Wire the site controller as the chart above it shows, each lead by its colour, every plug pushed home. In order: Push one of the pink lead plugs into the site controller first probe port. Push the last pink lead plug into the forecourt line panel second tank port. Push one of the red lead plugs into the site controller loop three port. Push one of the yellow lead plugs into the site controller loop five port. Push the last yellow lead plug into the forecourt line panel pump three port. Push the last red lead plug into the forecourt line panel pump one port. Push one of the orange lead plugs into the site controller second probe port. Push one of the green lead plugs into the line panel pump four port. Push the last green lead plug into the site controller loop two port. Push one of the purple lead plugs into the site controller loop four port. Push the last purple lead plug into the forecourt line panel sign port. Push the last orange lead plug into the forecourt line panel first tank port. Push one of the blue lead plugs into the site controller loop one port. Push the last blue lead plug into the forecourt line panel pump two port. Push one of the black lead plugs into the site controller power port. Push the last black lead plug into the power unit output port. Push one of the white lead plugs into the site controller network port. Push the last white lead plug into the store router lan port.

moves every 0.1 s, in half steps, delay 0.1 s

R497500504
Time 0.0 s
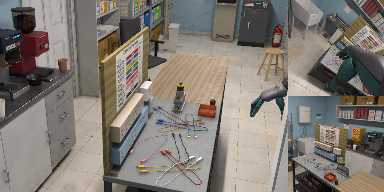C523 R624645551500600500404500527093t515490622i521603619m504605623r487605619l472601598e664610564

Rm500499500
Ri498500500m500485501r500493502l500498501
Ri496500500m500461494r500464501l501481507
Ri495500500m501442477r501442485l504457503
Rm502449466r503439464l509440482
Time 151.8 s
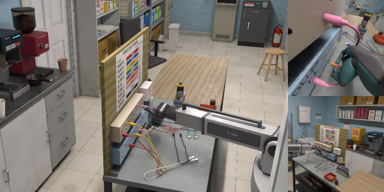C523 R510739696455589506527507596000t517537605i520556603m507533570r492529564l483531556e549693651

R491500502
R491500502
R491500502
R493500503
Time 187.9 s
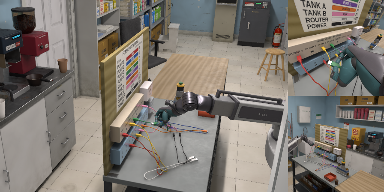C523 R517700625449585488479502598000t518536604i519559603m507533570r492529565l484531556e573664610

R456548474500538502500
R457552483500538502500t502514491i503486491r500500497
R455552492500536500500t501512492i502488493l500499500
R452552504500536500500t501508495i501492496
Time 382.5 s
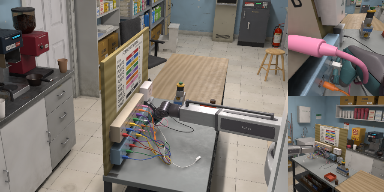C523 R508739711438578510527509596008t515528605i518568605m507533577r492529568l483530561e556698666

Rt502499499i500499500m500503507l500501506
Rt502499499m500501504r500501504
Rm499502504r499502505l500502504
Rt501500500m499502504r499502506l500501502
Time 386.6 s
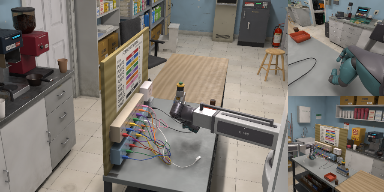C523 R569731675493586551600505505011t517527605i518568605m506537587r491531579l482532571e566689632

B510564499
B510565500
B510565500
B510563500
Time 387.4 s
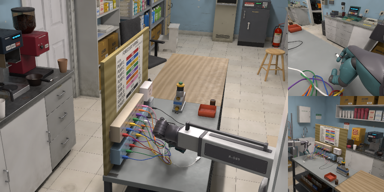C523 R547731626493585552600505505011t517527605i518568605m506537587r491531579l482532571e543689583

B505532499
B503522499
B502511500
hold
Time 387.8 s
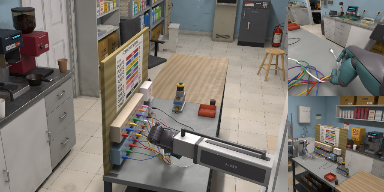C523 R542731617494585552600505505011t517527605i518568605m506537587r491531579l482532571e539689574

hold
hold
hold
hold
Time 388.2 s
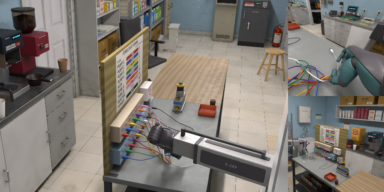C523 R542731617493586551600505505011t517527605i518568605m506537587r491531579l482532571e539689574

hold
R520508510498510500500
R543516521498522500500
R555522528498530500500
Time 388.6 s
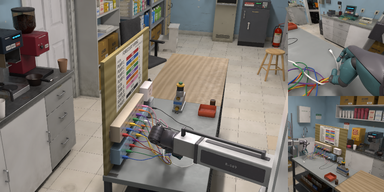C523 R547733619498586551600505497011t517527605i518568605m506537587r491531579l482532571e541690578

R563526530496534497500
R565526530494534499500
R565526532496534499500
R562528534496534499500
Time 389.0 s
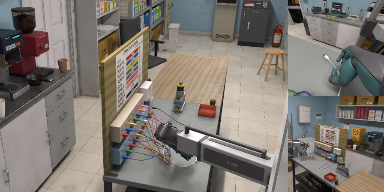C523 R562739626511587547596504471011t517527605i518568605m506537587r491531579l482532571e548694591

R557532532496532499500
R537536528498524500500
R514536521498514500500
R501524513
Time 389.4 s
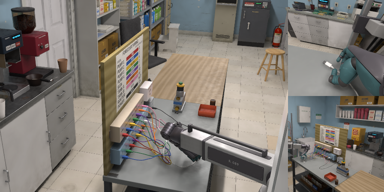C523 R571746632519588543589503454011t517527605i518568605m506537587r491531579l482532571e552700602

R499510506
hold
hold
hold
R512508511500504498500t501501500i500499500
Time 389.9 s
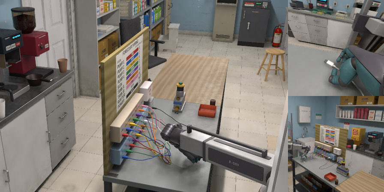C523 R571748633519589542589503454011t517527605i518568605m506537587r491531579l482532571e552701603

R526518522500508498500t500504498i500496498m500499498r500500498l501500499
R525520519500506500500t500501500i500499500m500500499r500500499l500501500
R512520509t500503499i500497499m500500499r500500499
R505516503t501506498i501493498m500499497r500499496l501500498
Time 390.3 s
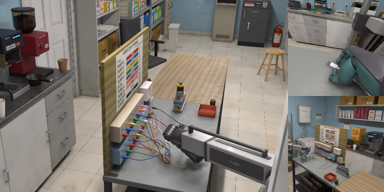C523 R576751636521588542587502450007t517529604i518566605m506536586r491531578l482532570e556705607

R500514502t500499500i500499500m500500501r500500499l501500501
R498514502t500498501i500502501r500500501
R498512500t500498501i500499501
R498508500t500503501i500496500
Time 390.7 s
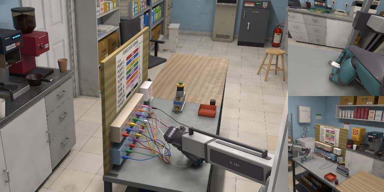C523 R576755636521588542587502450005t518530604i518564604m506536587r491531578l482532570e556708608

R498506500t500505500i500496500
R498506502i501496500r500500499
Ri500500501
Rt500505497i501494497m500499498r500499497l500500499
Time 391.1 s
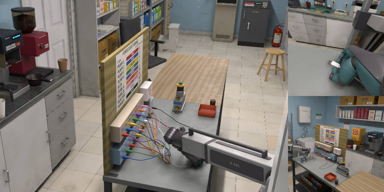C523 R576755636521588542587503450000t518533604i519560604m506536587r491531579l482532571e556708608

Rt500512494i502488493m500498496r500499496l501499497
Rt501517490i503483488m500498496r500499496l502499496
Rt501516491i503484490m500498496r500499496l502499496
R500498500t501518490i503483489m500498496r500499496l502500496
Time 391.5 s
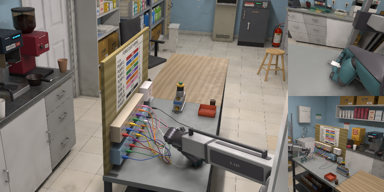C523 R576755636521588542587503450000t518535603i520558603m506534583r492530575l483531567e556708608

R500492500m500499496r500499496l501499496
R498486500t502516490i503485490m501499496r500499496l501499496
R498480500t502512493i502489493m501499496r500499496l501499496
R498474500t501508495i501492495m500499496r500499496l501500497
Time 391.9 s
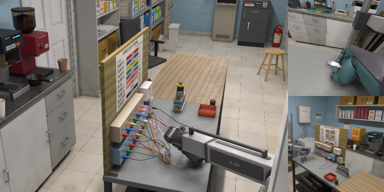C523 R576753636521588542587503450000t518535604i519558603m507533578r492529571l484530562e556705608

R500468502i502492496m500499496r500499496l500500498
R498462502m500499496r500499496l500501498
R498462500i502491495m500500496r500500496
R498474500
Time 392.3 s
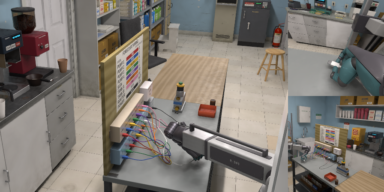C523 R576745636521588542587503450000t518536604i520559604m507531573r492528567l483530558e556699607

hold
Rt502507495m500501498r500500497
hold
R496498501
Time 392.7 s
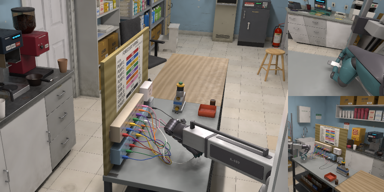C523 R576743636521588542587503450000t518535604i520559604m507532570r492528565l483531557e556698607

R480488508500488500500
R460476514500472500500
R451468518500466500500
R449468520500464500500t500508495i501490494
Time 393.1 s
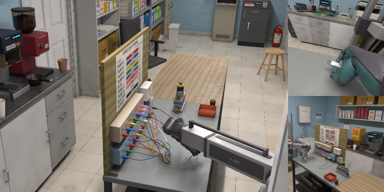C523 R570739638515588544593502462000t519535604i520559604m507533570r492528565l483531557e552694605

R447468519502464500500t501510494i502488493r500501498
R447466519502464500500t501512492i502486491
R449466520500462500500t502514491i502485489
R449468520500462500500t502516490i500483488
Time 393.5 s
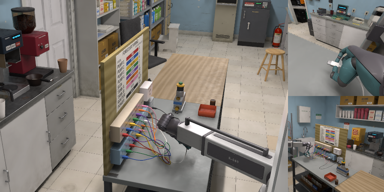C523 R559732643503588547599502489000t518535604i522559604m507533570r493529564l483531557e547688602

R451470518502466500500t503518489i502482487
R457474518502470500500
R473484511502482500500t503518488
R491494502t502516489i503485490r499500498l501500500
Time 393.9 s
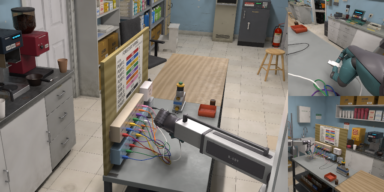C523 R549726647492588546599502513000t518535604i519558603m507533570r493529564l483531557e544683600

Rt502515490
R500500500500500500500t501511493i502489494l500500499
Rt501508495i501492496
hold
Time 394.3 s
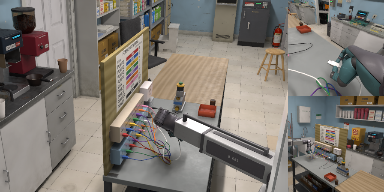C523 R548725647491588546599502514000t518535604i519559604m507533570r492529564l483531556e544683600

Rl501500501 B500494500
B500482500
B500470500
R500504508 B501460500
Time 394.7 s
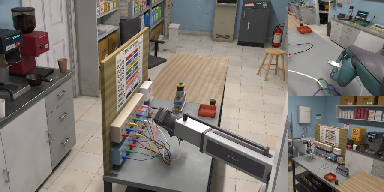C523 R550725651491588547599502514000t519535604i519559604m507533570r492529563l483531556e546683607

B501451500
B501444500
B501439500
B501438501
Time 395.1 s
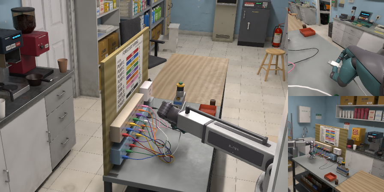C523 R556725674491588547599502514000t519535604i519559604m507533570r492529563l483531556e552683630

B500440501
B500443500
B501449500
B501458500
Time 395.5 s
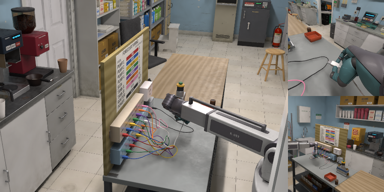C523 R563726699491588546599503514000t519535604i519559604m507533570r492529563l483531556e559683654

B500468500
B500480500
B500492500
hold
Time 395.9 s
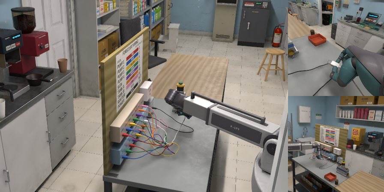C523 R566726711491588546599503514000t519535604i519559604m507533570r492529563l483531556e561683663

hold
hold
hold
hold
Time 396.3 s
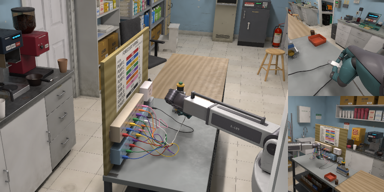C523 R566725710491588546599502514000t519535604i519559604m507533570r492529563l483531556e561683663

hold
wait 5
R484492517500490500500
R469482532500482500500
R465480538502480500500
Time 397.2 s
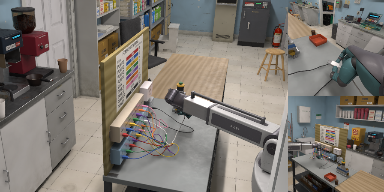C523 R563724713489588546598502519000t519535604i519559604m507533570r492529563l483531556e560682665

R465480538502478500500t500510493i502489493
R466480536502478500500t501512492i503487492
R466480536502478502500t501514491i503486491
R465480538502478502500t501516490i503485490
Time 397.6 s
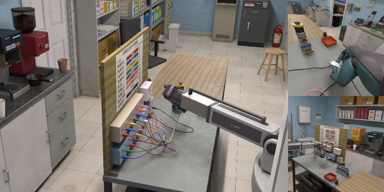C523 R555720721481588544594502535000t519535604i519559604m507533570r492529563l483531556e558678670

R465480538502478500500t502517488i504483488
R464480537502478500500t502518487i504483487
R464480535502480502500t502518488
R466480536502480502500i504483488
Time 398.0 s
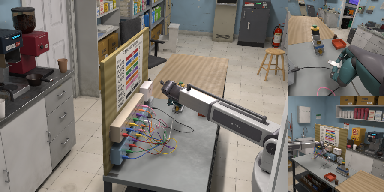C523 R547715729474587541587503550000t519535604i519558603m507533570r492529563l483531556e556674675

R468482534502480500500
R481490521502488500500
R492496507t501517488i503485490
Rt501515490i503487492
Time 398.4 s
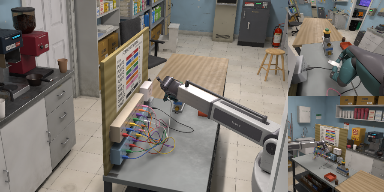C523 R542712735469587539581503559000t519535605i519558603m507533570r492529563l483531556e555672679

Rt500510493i502491495
Rt500508494i501492496
hold
hold
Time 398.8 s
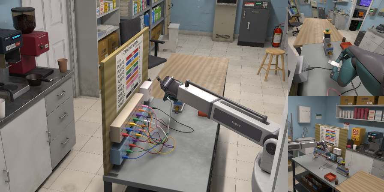C523 R542712735469587539581503559000t519535604i519559604m507533570r492529563l483531556e555672679

R487496516500488500500
R471490529502476500500
R467488532502472500500t500509494i502490494
R467488530502472502500
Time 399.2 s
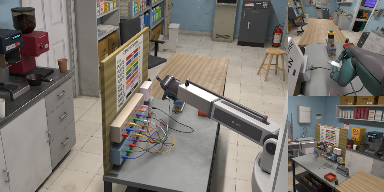C523 R538711739464586536573502568000t519535604i519559604m507533570r492529563l483531556e555671682

R469488530502472502500t500511493i502488493
R470488528500472500500t501513492i503487492
R469492510498472502500t501515490i503485490
R473498490498472502500t501516489i502484489
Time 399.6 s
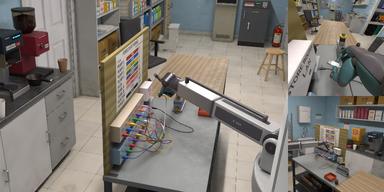C523 R531708744457586527557503582000t519535604i519559604m507533570r492529563l483531556e556669688

R481500486498470502500t501518487i504483487
R484500488496468501500i504483488
R487502493496468501500
R491502496496468499500
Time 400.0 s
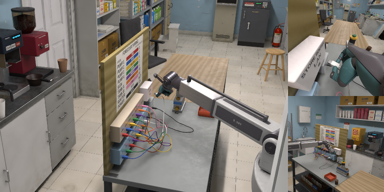C523 R526708741451586514537506593000t519535604i519558603m507533570r492529563l483531556e560669689

R489500496494470499500
R486500497496476499500
R490500500498484500500t501516488i503485490
Rt501512491i503488493
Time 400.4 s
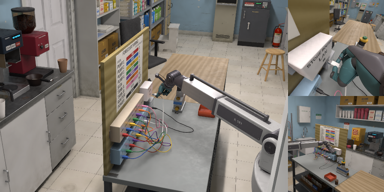C523 R524709740451587502517508598000t519535604i519558604m507533570r492529563l483531556e563668692

R498500500t500508494i501492496
hold
hold
R491498502496502499500i502491495
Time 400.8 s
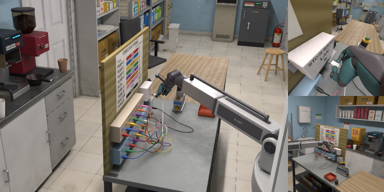C523 R524709740450587501516508598000t519535605i519559604m507533570r492529563l483531556e563668692

R485496503495506497500
R485498503
R489500504498502500500
R491500502494500501500
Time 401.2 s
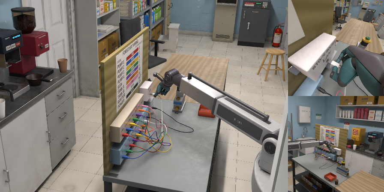C523 R521708740451587500519511598000t519535604i519559604m507533570r492529563l483531556e559667694

R493500503493500503500
R495500503506500499500t500509494i502490494
R494500501518500494500t500508494i501491495
R494500499509500496500t500509494i501490494
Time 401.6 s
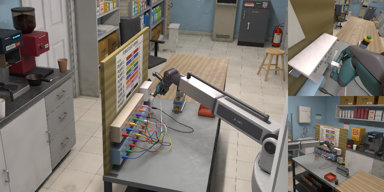C523 R520708741452588501519509598000t518535604i520559604m507533570r492529563l483531556e558667693

R494500501493500503500t501511493i502488493
R496500501t501513492i503487492
Rt501514490i503485490
Rt502516489i504484489
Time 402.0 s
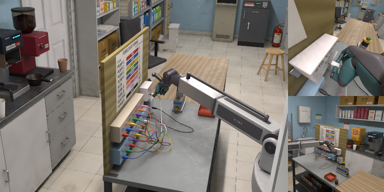C523 R520708741451587501519510598000t518535604i519559604m507533570r492529563l483531556e558667694

Rt502518487i504482488
Ri504483488
Rt502519487i504482488
R492500500500500502500t502519486i504482487
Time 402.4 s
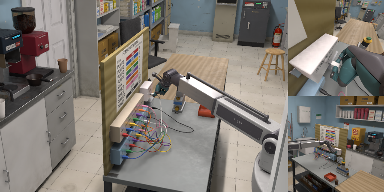C523 R520708741451587500519510598000t518535604i519559604m507533570r492529563l483531556e558667694

R487498501500502502500
R484498501501504504500
R484500501501504504500
R481502502503504507500
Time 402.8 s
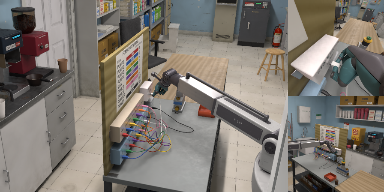C523 R519708741449586502521511597000t517536604i519559604m507533570r492529563l483531556e557667694

R479502502503506507500
R479502502503506505500
R479500502503506505500
R479502502501502504500
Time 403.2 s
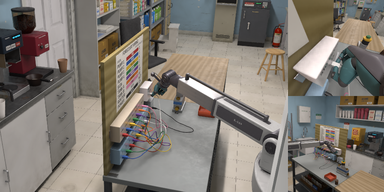C523 R517708742446584506526510596000t516536604i519559604m507533570r492529563l483531556e556669692

R481502502500500502500
hold
hold
R492502500500492498500t503510495i502489494l500500501
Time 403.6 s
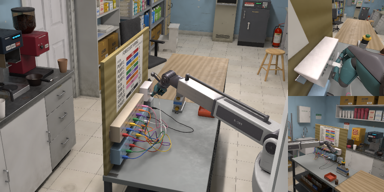C523 R517708742444583507527510596000t514536604i519559604m507533570r492529563l483531556e556669692

R498502500500486498500t501500500i500499500r500500499l499500500
R498502500500490500500t500499500i500501500r501500500l501500500
Rr500500501l501500500
R496504499t499499500i500500499r499500500
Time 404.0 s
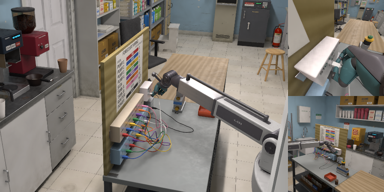C523 R517708742444583503521510597000t515535604i518561604m507533570r493529563l483531556e558669693

Rt500498500i500501500r499500500
Rt499494501i499504501m500500501l500500501
Rt500491500i499508502m500502505r500501506l500500505
Rt502494500i499507501m500501510l500501510
